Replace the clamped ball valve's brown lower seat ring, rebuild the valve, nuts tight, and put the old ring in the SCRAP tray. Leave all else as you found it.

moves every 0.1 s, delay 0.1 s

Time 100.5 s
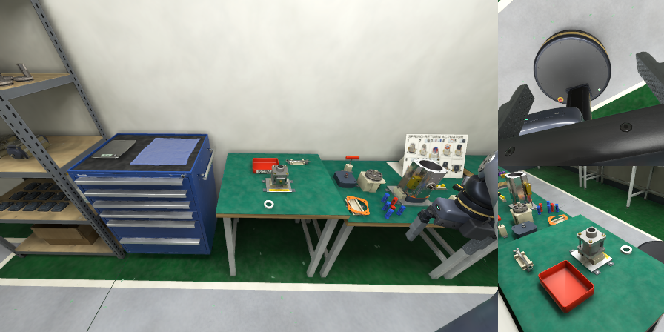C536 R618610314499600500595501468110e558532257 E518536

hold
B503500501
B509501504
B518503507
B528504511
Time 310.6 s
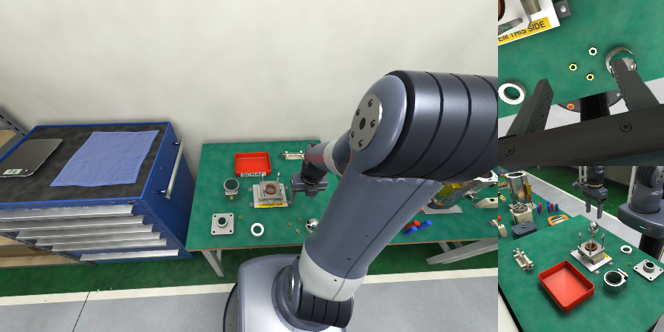C550 R546654339500600500600500505065e538530286 E497550

R459499538
R459503537
R463509533
R477524521
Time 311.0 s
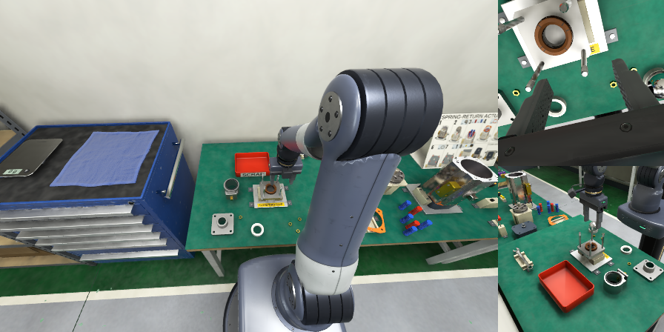C550 R531651357500600500600500506065e536532298 E497550

R493537507
R500537500
R501527499
R501514499
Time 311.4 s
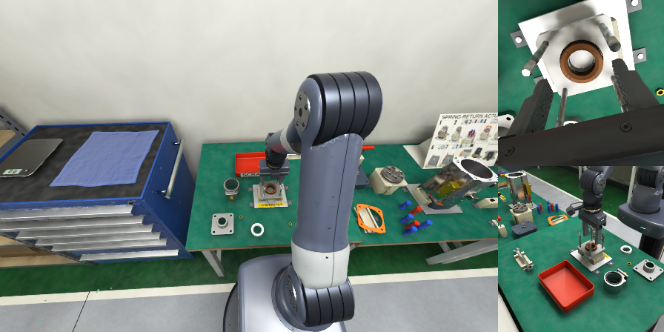C550 R525664362500600499600500506065e533538310 E497550

R501505499
hold
hold
hold
R500505500
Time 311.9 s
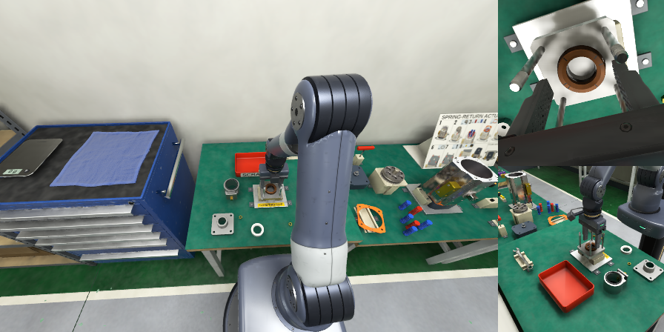C550 R525668362500600500600500506065e532540313 E497550

R500511500
R500512499
R501509499
R501505499
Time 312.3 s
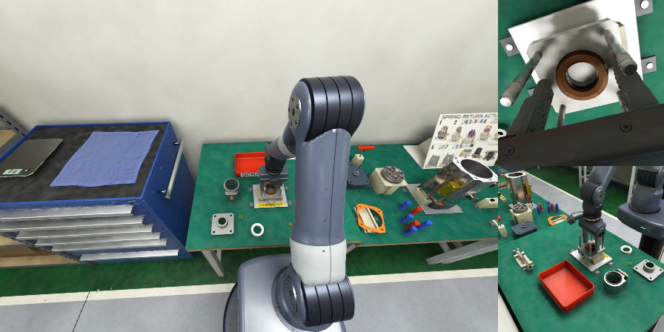C550 R525672362500600500600500506065e532542315 E497550

hold
hold
R500499500500500500477
hold
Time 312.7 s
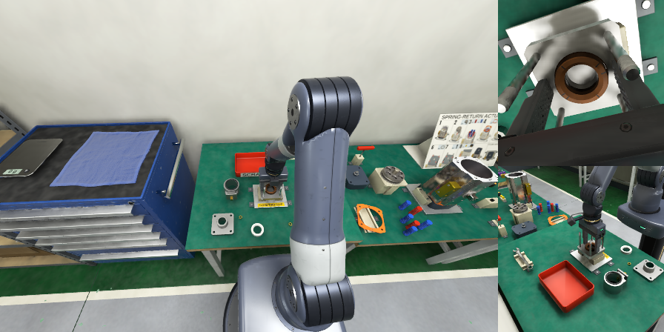C550 R525673362500600500600500506065e532543317 E497550

hold
hold
R500500499
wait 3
R500496499
R500492499
